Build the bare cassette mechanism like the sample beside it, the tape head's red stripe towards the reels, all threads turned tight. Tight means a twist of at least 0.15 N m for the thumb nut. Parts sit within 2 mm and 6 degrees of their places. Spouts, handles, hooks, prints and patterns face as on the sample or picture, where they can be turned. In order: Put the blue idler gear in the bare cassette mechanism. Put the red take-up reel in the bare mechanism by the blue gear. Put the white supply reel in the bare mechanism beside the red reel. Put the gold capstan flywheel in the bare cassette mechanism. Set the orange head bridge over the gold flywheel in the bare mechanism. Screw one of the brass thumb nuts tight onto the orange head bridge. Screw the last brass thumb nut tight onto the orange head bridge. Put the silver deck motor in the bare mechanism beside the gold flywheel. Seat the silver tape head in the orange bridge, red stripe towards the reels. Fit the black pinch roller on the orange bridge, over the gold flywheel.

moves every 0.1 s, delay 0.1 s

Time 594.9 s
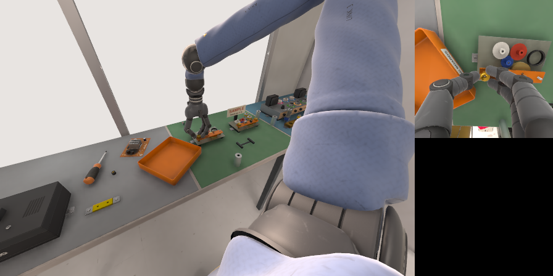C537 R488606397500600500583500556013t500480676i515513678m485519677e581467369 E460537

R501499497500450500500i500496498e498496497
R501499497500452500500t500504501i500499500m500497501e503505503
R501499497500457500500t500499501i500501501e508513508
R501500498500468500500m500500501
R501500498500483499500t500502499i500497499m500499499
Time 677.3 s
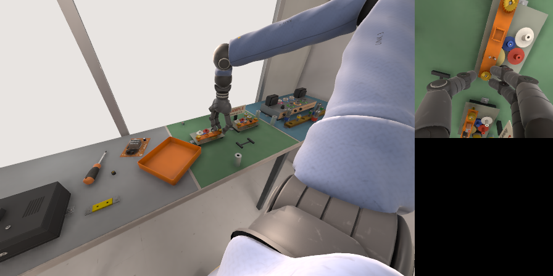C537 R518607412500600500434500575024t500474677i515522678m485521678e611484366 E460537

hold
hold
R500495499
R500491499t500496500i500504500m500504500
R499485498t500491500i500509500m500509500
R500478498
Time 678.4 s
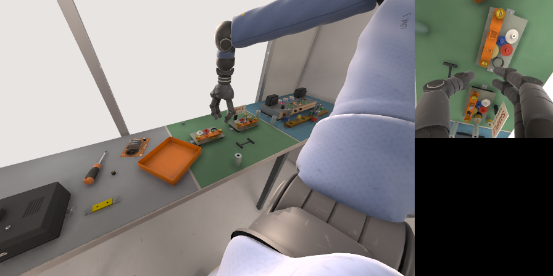C537 R521588415500600500434500575038t500469677i515529678m485529678e610472357 E460537

R537474542
R542486548
R543494549500500499500
R543498549
R544499549501499499500
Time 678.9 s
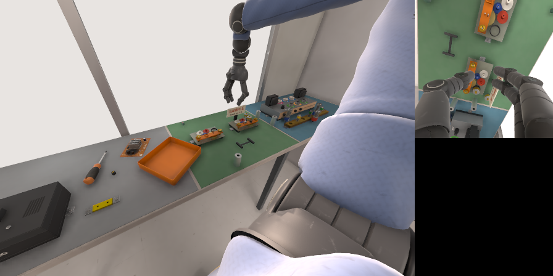C537 R540576437499600499434500575038t500469677i515530678m485529678e610468353 E460537

R544503549
R543509548e485509520
R539522544501499499500
R534535538
R525544527
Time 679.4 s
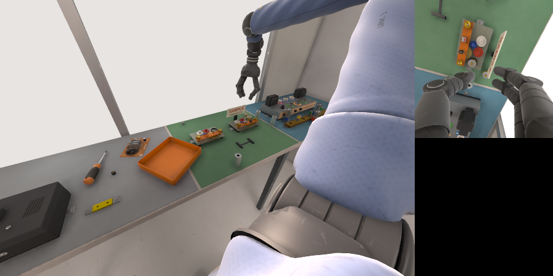C537 R563580463499600499432500574038t500469677i515530678m485529678e604472361 E460537

R516546516
R508540507
R504533502
R501522500
R500514499501499500500
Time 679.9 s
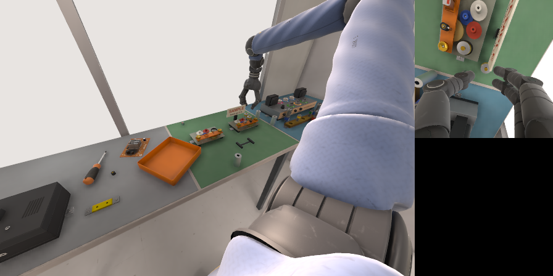C537 R571602472500600499432500573038t500469677i515530678m485529678e605484369 E460537

R499507498
R500503498
hold
hold
hold
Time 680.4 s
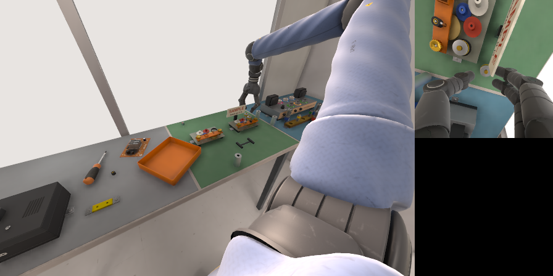C537 R571606472500600500432500573038t500469677i515530678m485529678e607486370 E460537

R498503500
R497509500
R497514500
R498514500
R499511499
R500506498
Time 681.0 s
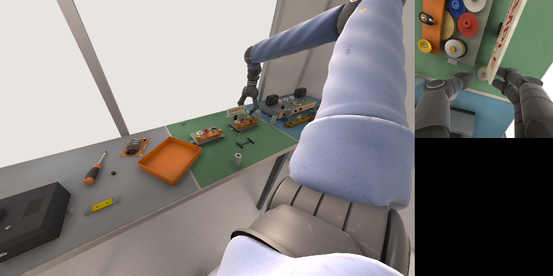C537 R570612473500600500432500573038t500469677i515530678m485529678e607489372 E460537

R500501498
R500499499
hold
Rt500505500i500495500m500495500
hold
Rt500505500i500495500m500495500
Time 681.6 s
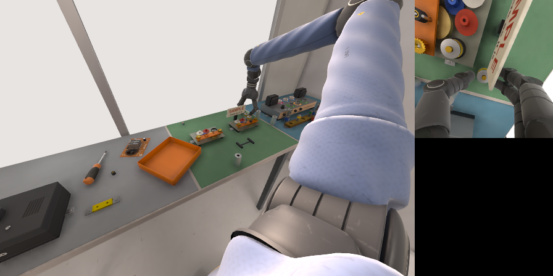C537 R570614473500600500432500573036t500470677i515529678m485529678e607491373 E460537

Rt500505500i500495500m500495500
Rt500505500i500495500m500495500
Rt500505500i500495500m500495500
Rt500499500i500495500m500500499
Rt500504498i500498499m500497499
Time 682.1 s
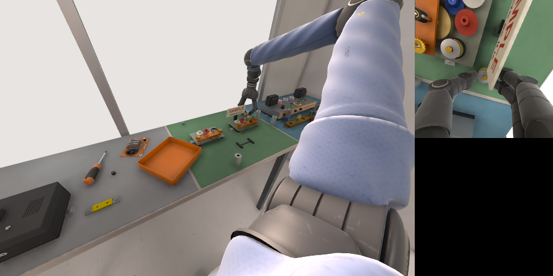C537 R570614473500600500432500573023t500476677i515521678m485523679e607491373 E460537

Rt500510496i500494497m500492497
Rt500513495i500494497m500491497
Ri500493498
Rt500510497
Ri500493498
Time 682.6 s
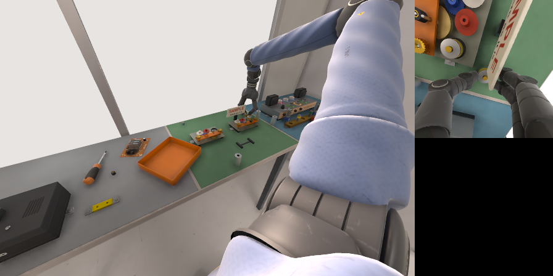C537 R570614473500600500432500573021t500478676i515520678m485522678e607491373 E460537

hold
hold
R500495498
R500491498
R499485498
